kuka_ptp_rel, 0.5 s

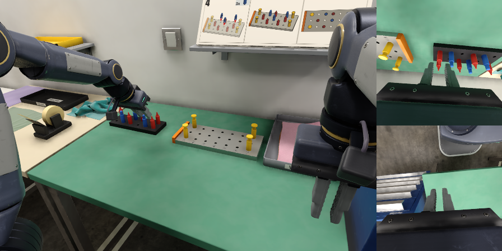R joints 14 -15 21 108 -14 88 7, 285 -253 172, 0 0 -100, 0 100 0, 13. L joints -33 23 -45 94 5 31 -14, 583 280 96, 57 0 -82, 0 100 0, 25. Torso joints 390. Base. Camera 4 -190 451, 77 40 -49, 43 -90 -7

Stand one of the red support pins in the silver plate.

R: PTP_REL {A1 -0.01, A2 -0.06, A3 0.00, A4 0.04, A5 0.02, A6 0.01, A7 -0.01}
L: PTP_REL {A1 7.32, A2 5.58, A3 5.34, A4 -2.37, A5 4.55, A6 -3.73, A7 -3.72}
